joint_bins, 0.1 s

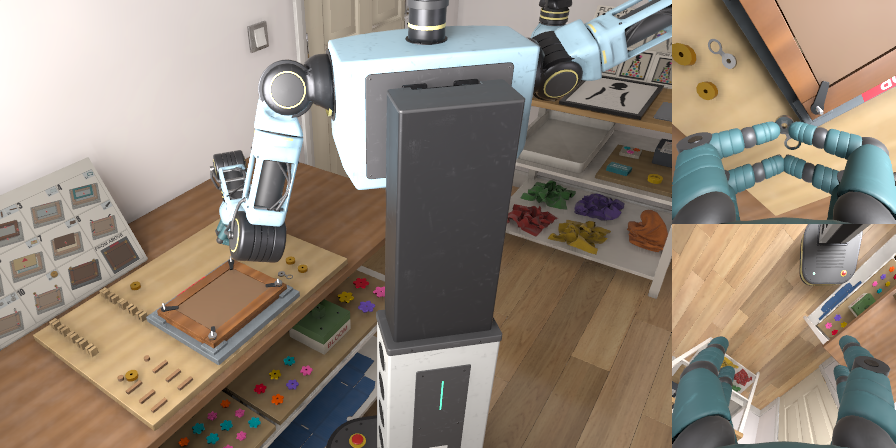R joints 20 115 -13 126 -66 83 118, 341 -370 424, 0 0 -100, 0 100 0, 112, tips 19 -66 131, 19 66 131, -19 66 131, -19 -66 131. L joints -19 15 15 110 20 -95 -86, 315 368 80, 0 -1 -100, -21 98 -1, 7, tips 19 11 108, 19 -11 108, -19 -6 108, -19 5 108. Torso joints 830. Base. Camera -881 272 904, 83 -10 -55, -14 -99 -4

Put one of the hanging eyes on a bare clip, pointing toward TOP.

128 128 128 128 128 128 128 255 128 128 128 128 128 128 128 128 128 128 128 128 128 128 132 126 128 129 130 0 128 128 128 128 128 128 128 128 128 128 128 128 128 128 128 128
